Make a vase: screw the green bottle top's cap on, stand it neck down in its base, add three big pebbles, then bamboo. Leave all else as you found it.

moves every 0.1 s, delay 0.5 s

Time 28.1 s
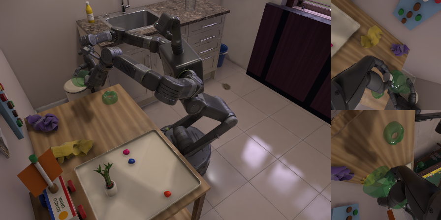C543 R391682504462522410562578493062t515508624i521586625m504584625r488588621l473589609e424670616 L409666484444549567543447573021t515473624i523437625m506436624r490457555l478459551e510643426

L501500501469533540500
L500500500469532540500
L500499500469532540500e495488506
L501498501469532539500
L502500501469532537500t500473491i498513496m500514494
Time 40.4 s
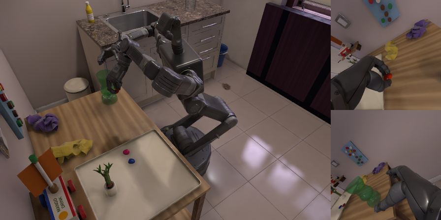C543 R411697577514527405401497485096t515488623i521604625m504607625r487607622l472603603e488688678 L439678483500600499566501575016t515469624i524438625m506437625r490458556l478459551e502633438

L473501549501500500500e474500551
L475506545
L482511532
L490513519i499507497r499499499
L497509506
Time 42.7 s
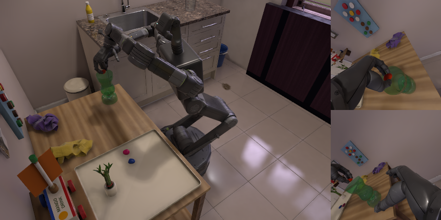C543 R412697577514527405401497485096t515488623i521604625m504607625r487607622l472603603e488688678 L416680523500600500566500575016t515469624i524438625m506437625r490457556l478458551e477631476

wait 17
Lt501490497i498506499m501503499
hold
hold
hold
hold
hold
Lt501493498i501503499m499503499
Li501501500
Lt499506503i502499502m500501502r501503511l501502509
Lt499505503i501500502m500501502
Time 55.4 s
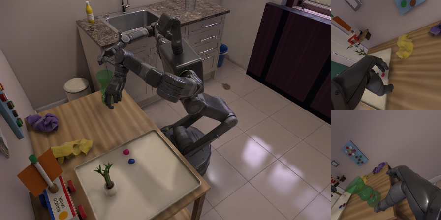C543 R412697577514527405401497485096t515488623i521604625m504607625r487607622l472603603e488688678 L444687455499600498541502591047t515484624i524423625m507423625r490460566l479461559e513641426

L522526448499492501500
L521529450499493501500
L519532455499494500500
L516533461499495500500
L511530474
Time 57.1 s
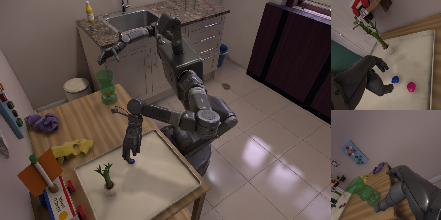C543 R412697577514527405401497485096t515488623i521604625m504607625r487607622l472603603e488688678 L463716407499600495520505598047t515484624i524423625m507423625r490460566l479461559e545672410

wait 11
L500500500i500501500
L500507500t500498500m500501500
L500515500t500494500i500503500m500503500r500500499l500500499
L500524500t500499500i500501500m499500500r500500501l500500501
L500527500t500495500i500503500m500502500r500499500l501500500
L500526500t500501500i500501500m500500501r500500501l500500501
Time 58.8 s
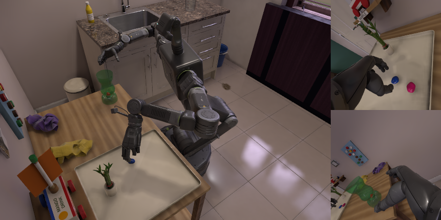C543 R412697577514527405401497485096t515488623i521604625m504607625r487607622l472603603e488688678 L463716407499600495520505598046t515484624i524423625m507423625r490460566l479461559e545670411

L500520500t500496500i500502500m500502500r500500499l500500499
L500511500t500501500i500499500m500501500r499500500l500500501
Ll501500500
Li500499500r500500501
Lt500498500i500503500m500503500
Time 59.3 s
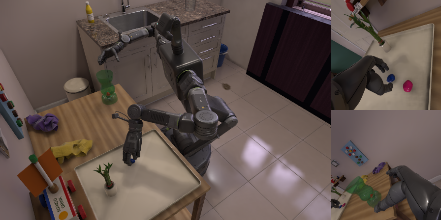C543 R412697577514527405401497485096t515488623i521604625m504607625r487607622l472603603e488688678 L463727407499600495520505598039t515480624i524426625m506425625r490460566l479461560e544673410

Lt500496500i500505500m500505500
Li500505500m500505500
Lt500496500i500505500m500505500
Lt500496500i500505500m500505500
Li500505500m500505500
Lt500496500i500505500m500505500
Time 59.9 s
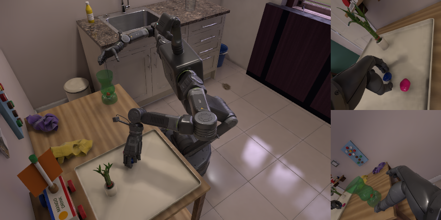C543 R412697577514527405401497485096t515488623i521604625m504607625r487607622l472603603e488688678 L463730407499600495520505598035t515478624i524428625m506428625r490460566l479461560e544674410

Lt500496500i500505500m500505500
Lt500499500i500501500m500501500
Lt500494499i499502499m500502499r500500499l500500499
Lt501490497i499504498m500504497r500500497l500500497
Lt501488497i499506498m500505497
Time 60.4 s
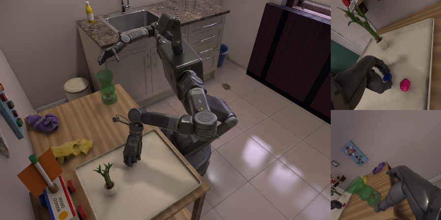C543 R412697577514527405401497485096t515488623i521604625m504607625r487607622l472603603e488688678 L463730407499600495520505598023t515474625i524436626m506436626r490460566l479461560e544674410

Lr500500497l501500497
Lt501488497i499507498m500506498r500500497l501499497
Lr500500497
Lr500500497l500500498
Lr500500497l500500498
hold
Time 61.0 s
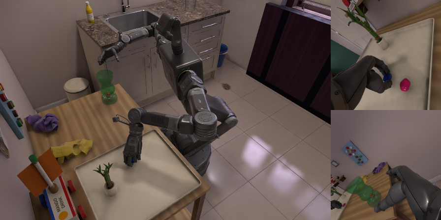C543 R412697577514527405401497485096t515488623i521604625m504607625r487607622l472603603e488688678 L463730407499600495520505598021t515473624i524436625m507437625r490460563l479461557e544674410

hold
Lr500499498l500499499
hold
hold
Lr499499499l500499499
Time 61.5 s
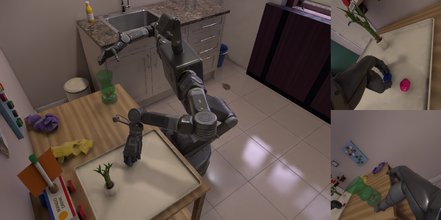C543 R412697577514527405401497485096t515488623i521604625m504607625r487607622l472603603e488688678 L463730407499600495520505598021t515473624i523437625m507437625r491460558l479460553e544674410

hold
L500497500
L500489501r500498499
L499479504
L495469514
L490464525500501500500
L485461536500502500500
L483463543500503499500
L481466547501503499500
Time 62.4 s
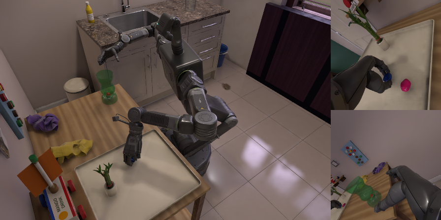C543 R412697576514527405401497485096t515488623i521604625m504607625r487607622l472603603e488688678 L463726408499600495520505598021t515473624i523437625m507437625r490457556l478458551e544673410

L481469548501503500500
L481471548501504500500
L480472549501504500500e464463522
L480473549501504499500e465461526
L480473550501504500500e467461530
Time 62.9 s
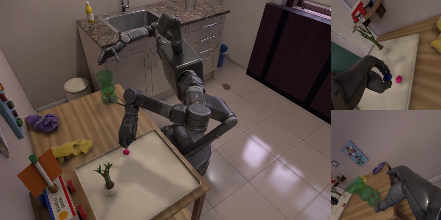C543 R412697577514527405401497485096t515488623i521604625m504607625r487607622l472603603e488688678 L456709425499600495523505597021t515472624i523437625m507437625r490457556l478458551e531662413

L480474550501504500500e470462534
L480475550501504500500e471466536
L480476550501503500500e470473536
L480477551501504500500e469480536
L480479551501504500500e472480539
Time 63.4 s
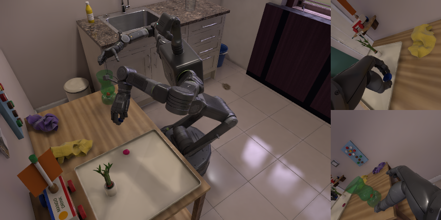C543 R412697577514527405401497485096t515488623i521604625m504607625r487607622l472603603e488688678 L446696449499600496529504596021t515472624i523437625m507437625r490457556l478458551e514645423

L480479552502504500500e477476545
L480479552502504500500e479478547
L480480551501504500500e478485546
L479483552501504500500i500506499e476492545
L479485552501504500500
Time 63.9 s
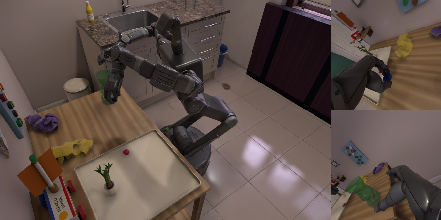C543 R412697577514527405401497485096t515488623i521604625m504607625r487607622l472603603e488688678 L436685474500600497535503594021t515472624i523437625m507437625r490457556l478458551e499632441

L479488554501503500500
L479491553501503501500
L480498551501503501500
L483505543e475517536
L490512528e477521520
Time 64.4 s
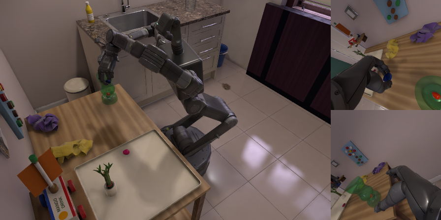C543 R412697577514527405401497485096t515488623i521604625m504607625r487607622l472603603e488688678 L426676500500600499541501591021t515472624i524437626m507437625r490457556l478458551e489625464

L495514513
L499509503
hold
L502499500
hold
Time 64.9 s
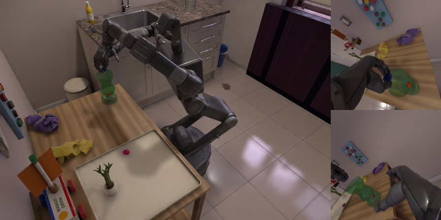C543 R412697577514527405401497485096t515488623i521604625m504607625r487607622l472603603e488688678 L417677522500600500544500590021t515472624i525437626m507437625r490457556l478458551e477630482

hold
hold
hold
L502499498
hold
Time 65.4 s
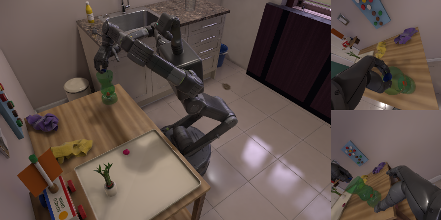C543 R412697577514527405401497485096t515488623i521604625m504607625r487607622l472603603e488688678 L416679523500600500544500590021t515472624i525437626m507437625r490457556l478458551e475632483

hold
hold
hold
Lm499505499
hold
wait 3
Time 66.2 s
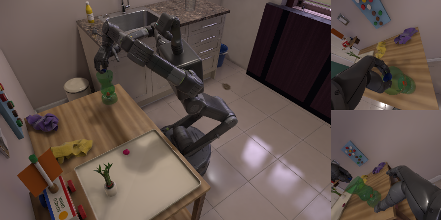C543 R412697577514527405401497485096t515488623i521604625m504607625r487607622l472603603e488688678 L416680523500600500544500590021t515472624i525437626m507437625r490457556l478458551e476632483

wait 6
Li498507498
hold
hold
hold
hold
hold
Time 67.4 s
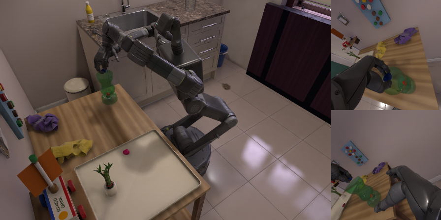C543 R412697577514527405401497485096t515488623i521604625m504607625r487607622l472603603e488688678 L416680523500600500544500590020t515472624i524437626m506437626r490457556l478458551e476632483

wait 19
L502507499
L502515499e492510496
L501521499e488517493
L501519499t501492498i499506498m500504498e489516494
L501512499t500497499i500502499m500501499
L501501499t500501500i500499500m500499500
L502490500t500501500i500498500m500498500
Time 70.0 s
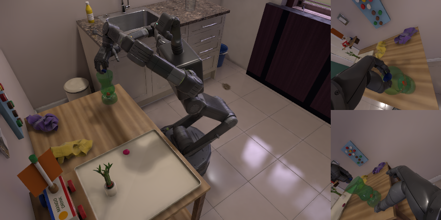C543 R412697577514527405401497485096t515488623i521604625m504607625r487607622l472603603e488688678 L416682523500600500544500590021t515472624i524437626m506437626r490457556l478458551e475633482

L503481499m500499500
L504475494t500501500i500499500m500499500
L506473486t500504500i500494500m500494500r500501502l500501501
L512479471500498500500t500510500i500489500m500488500r500503503l501503503e520480484
L517488457500496500500i500489500m500489500r500502506l501502505e530473475
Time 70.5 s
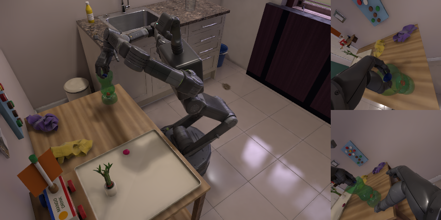C543 R412697577514527405401497485096t515488623i521604625m504607625r487607622l472603603e488688678 L416687523500600500544500590024t515474624i524435626m506436626r490457556l478458551e472637480

L521496448499494500500m500493500r500501504l500501503e531478467
L523501444499493500500t500502500i500498500l500500502e526490461
L523507444499492500500r500500502l500500502e525494463
L522509444499491500500e529493466
L522511445499491500500r500500502e528496467
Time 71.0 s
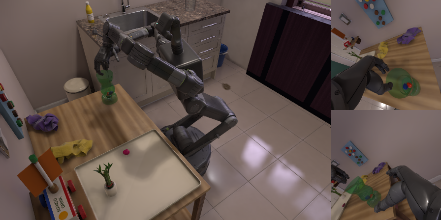C543 R411697577514527405401497485096t515488623i521604625m504607625r487607622l472603603e488688678 L420677514500600500542500591042t515482624i524425626m506425626r490460559l479461554e480629474

L522512446499491499500r500500502l501500502e525503465
L522514445499491499500r500500502e524508464
L522515445499491500500r500500502e524510465
L521517446499492500500l500500501e524513466
L521517446499492500500r500500501e525514467
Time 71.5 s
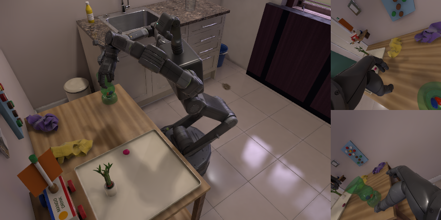C543 R412697577514527405401497485096t515488623i521604625m504607625r487607622l472603603e488688678 L430680487499600499530502595047t515484624i524423626m506423626r490460563l478461557e494625456

L521520447499492500500e524518468
L521520447499491500500e523523468
L521523448499491500500
L521525448499491500500
L520528450498492500500
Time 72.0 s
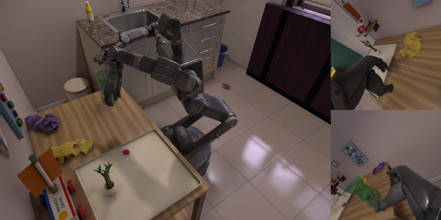C543 R412697577514527405401497485096t515488623i521604625m504607625r487607622l472603603e488688678 L440688461500600498516502599047t515484624i524423626m506423626r490460566l479461559e506630438

L519530452498492500500
L517533457499493500500e520523482
L514534465499495501500e516525484
L509530477499497501500e509524487
L505523488e503520491
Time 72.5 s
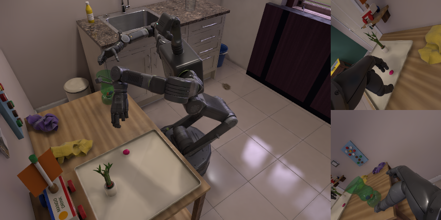C543 R412697577514527405401497485096t515488623i521604625m504607625r487607622l472603603e488688678 L450700436500600496501504600047t515484624i524423626m506423626r490460566l479461560e518642424

L502512496
L501504499500500500500
hold
hold
hold
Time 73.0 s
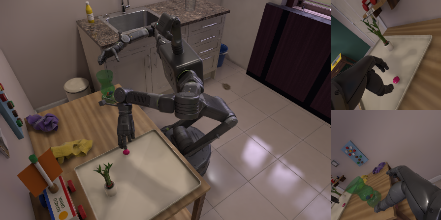C543 R412697577514527405401497485096t515488623i521604625m504607625r487607622l472603603e488688678 L455715421500600495494505600047t515484624i524423626m506423626r490460566l479461560e524654416

hold
L500500501
hold
hold
hold
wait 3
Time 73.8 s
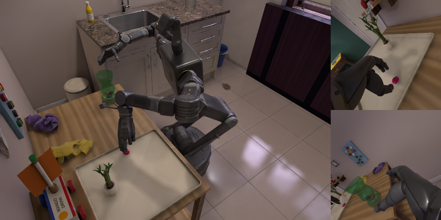C543 R412697577514527405401497485096t515488623i521604625m504607625r487607622l472603603e488688678 L455716420500600495494505600047t515484624i524423626m506423626r490460566l479461560e524654416

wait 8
L500506500t500499500i500502500m500502500
L500515500t500495500i500506500m500505500
L500524499m500505500
L499528499t500495500m500504500
L500525499t500498500i500502500e494516496
L500520500t500494499i499504499m500504499r500500498l500500498e497516495
L501511500t499500500i500501500m500501500r499500500l501500500
Lt500500501i500499500m500499500r500500501l500500501
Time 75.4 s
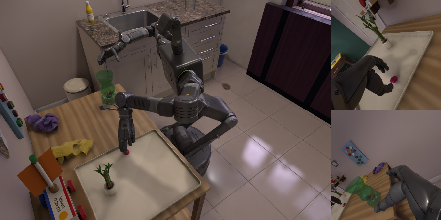C543 R412697577514527405401497485096t515488623i521604625m504607625r487607622l472603603e488688678 L455721421500600495494505600038t515481624i524428626m506427626r490460566l479461560e523656416

Ll500500501
Lt500498500i500503500m500503500
Lt500494500i500505500m500505500
Li500505500m500505500
Lt500495500i500505500m500505500
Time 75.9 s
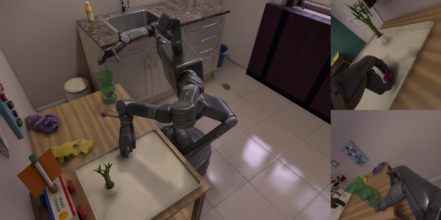C543 R412697577514527405401497485096t515488623i521604625m504607625r487607622l472603603e488688678 L455730420500600495494505600033t515477624i524430625m506429625r490460566l479461560e521662414

Lt500495500i500505500m500505500
Lt500500499i500506500m500502500
Lt500496498i500502499m500501499r500500499
Lt501491497i499502498m500503498r500500497l500499498
Lt501486497i499503499m500505498l501500497
Lt501488497i499504499r500500497l501499497
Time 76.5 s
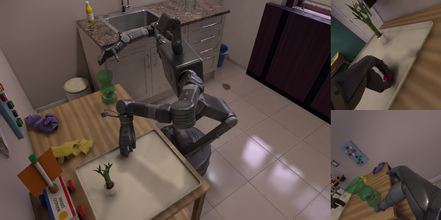C543 R412697577514527405401497485096t515488623i521604625m504607625r487607622l472603603e488688678 L455730420500600495494505600022t515472625i524436626m506435626r490460566l478461560e521661414

Lt501490498i499505499r500500497l501499497
Lr500500497
Lm500506497r500500497l500500498
Lr500500497l500500498
hold
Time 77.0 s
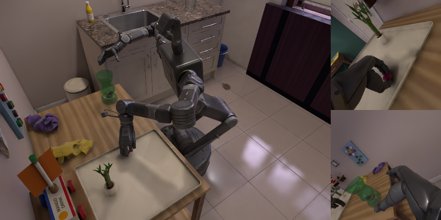C543 R412697577514527405401497485096t515488623i521604625m504607625r487607622l472603603e488688678 L455730420500600495494505600018t515469624i524436625m506435625r490460564l479461557e521661414

Lr500499497l500499498
hold
hold
Lr499499499l500499499
hold
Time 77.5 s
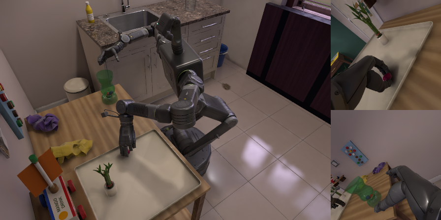C543 R412697577514527405401497485096t515488623i521604625m504607625r487607622l472603603e488688678 L455730420500600495494505600019t515470624i523437625m506436625r490460559l479460554e521661414

L501497500
L501490500
L499480502
L496469511500501500500
L492462522500502500500
L488460534500504500500
L485462540501506499500e478474517
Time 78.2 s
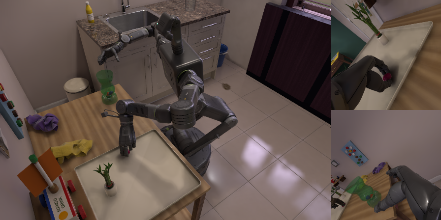C543 R412697577514527405401497485096t515488623i521604625m504607625r487607622l472603603e488688678 L455729420500600495494505600019t515470624i523437625m506436625r490458556l478458551e521661414

L483464545501508499500e476472520
L483467545501508499500
L483468547501508500500e476470527
L483470548501508500500e478466531
L483471548501508500500e478470532
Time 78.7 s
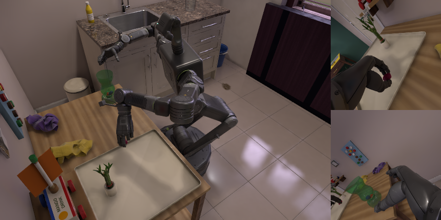C543 R412697577514527405401497485096t515488623i521604625m504607625r487607622l472603603e488688678 L451714430500600495497505600019t515470624i523437625m506436625r490458556l478458551e516653419

L483472549501508500500e477477531
L482473548501508500500e480476535
L482474548501508500500e483474539
L482475549502508500500e483478539
L482475551502508500500
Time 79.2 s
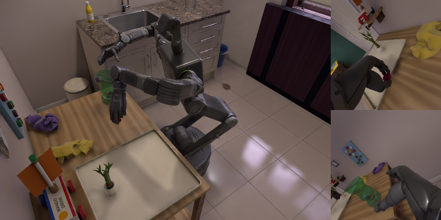C543 R412697577514527405401497485096t515488623i521604625m504607625r487607622l472603603e488688678 L443699453500600496511504599019t515470624i523437625m506436625r490458556l478458551e505638432

L482477550501508500500
L482479550501508500500
L481480551501509501500
L481481551501508501500
L481484552501508501500e483496544
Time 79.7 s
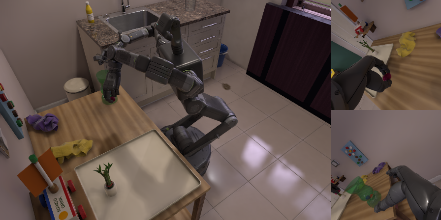C543 R412697577514527405401497485096t515488623i521604625m504607625r487607622l472603603e488688678 L433686477500600498524502597018t515470624i523437625m506436625r490458556l478458551e495628450

L481489553501508500500
L482496550501507500500e478509541
L485505542501504500500e474520530
L490512528e478520519
L495514514501501501500
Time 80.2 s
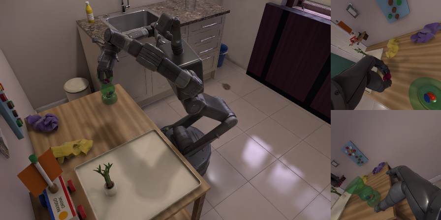C543 R412697577514527405401497485096t515488623i521604625m504607625r487607622l472603603e488688678 L424676502500600499537501593018t515470624i523437625m506436625r490458556l478458551e485625469

L499509504
hold
hold
hold
Lt500490497i500505498m499505499r500499499
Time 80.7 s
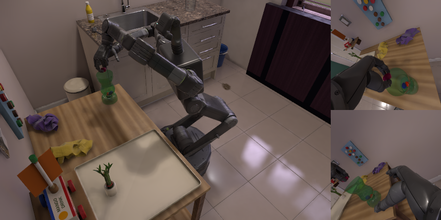C543 R411697577514527405401497485096t515488623i521604625m504607625r487607622l472603603e488688678 L416678523501600500544500590018t515470624i523437625m506436625r490458556l478458551e476631483

hold
L502499499
L503499498
hold
hold
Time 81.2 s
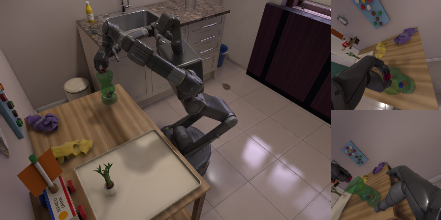C543 R412697577514527405401497485096t515488623i521604625m504607625r487607622l472603603e488688678 L416679523500600500545500589018t515470624i524437625m506436625r490458556l478458551e476632483

hold
hold
hold
hold
hold
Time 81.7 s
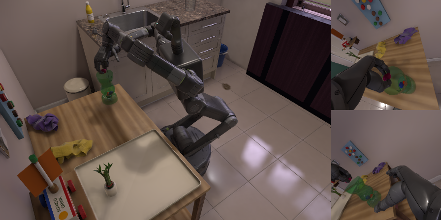C543 R412697577514527405401497485096t515488623i521604625m504607625r487607622l472603603e488688678 L416679523500600500545500589018t514469624i524437625m506435626r490457556l478458551e476632482

hold
hold
hold
Lt502491498m500506498
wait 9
L501507499
L501516499e492511497
L501521499e488516495
L501519499t501492498i499503499m500504498e489515496
L501511500t500497500i500501500m500501500e494508499
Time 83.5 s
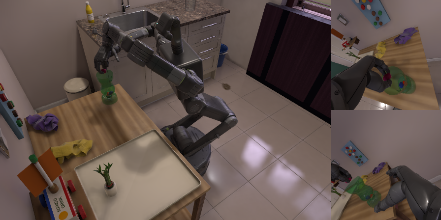C543 R412697577514527405401497485096t515488623i521604625m504607625r487607622l472603603e488688678 L416679523500600500545500589018t515470624i524437625m506436625r490457556l478458551e476632482

L502502500t500501500i500499500m500499500e497503502
L502490500t500501500i500499500m500499500
L502481498t500499500i500501500m500501500
L501476494t500499500i500500499m500500499
L501474486t500504500i500495500m500496500r500501502l500501501
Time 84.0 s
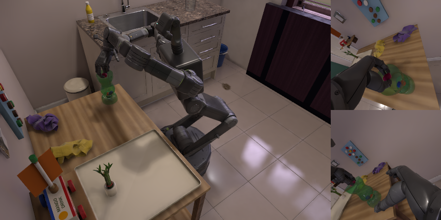C543 R411697577514527405401497485096t515488623i521604625m504607625r487607622l472603603e488688678 L416688523500600500545500590019t515470624i524437625m506436625r490457556l478458551e472637480

L501478470500499502500t500510500i500489501m500490500r500502506l501502505e518482486
L502482455500497504500t500515500i500484501m500486500r500501504l500501503e527475478
L505488445500496506500t500513500i500487500m500488500r500502504l501501505e530478468
L507492442500495507500r500501505l500501504e527488461
L509496440500495508500
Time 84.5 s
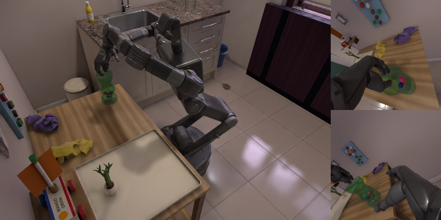C543 R412697577514527405401497485096t515488623i521604625m504607625r487607622l472603603e488688678 L416680521500600500545500589022t515471625i524435624m506434625r490458556l478458551e474634479

L510497440500494509500r500499503
L512498441500494509500l501500501
L514499442500494509500r500500501
L516500442500494509500
L517501442500493510500e535509461
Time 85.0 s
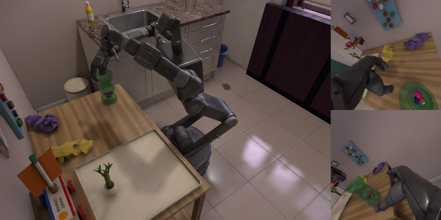C543 R412697577514527405401497485096t515488623i521604625m504607625r487607622l472603603e488688678 L418675496490600500539504592054t515487625i524419625m506419625r490460564l478461558e487627462

L519503443501493509500e535516460
L520503444501494509500
L521504444501494509500
L522503443501494510500
L524504444502494509500
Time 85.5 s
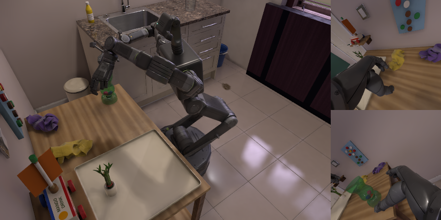C543 R412697577514527405401497485096t515488623i521604625m504607625r487607622l472603603e488688678 L423675468475597499528509596055t515488625i524418625m506419625r490460566l479461559e503630441

L525505445502494509500
L525506446502494509500
L526506446502494510500
L527506447502495510500
L529507447502495510500
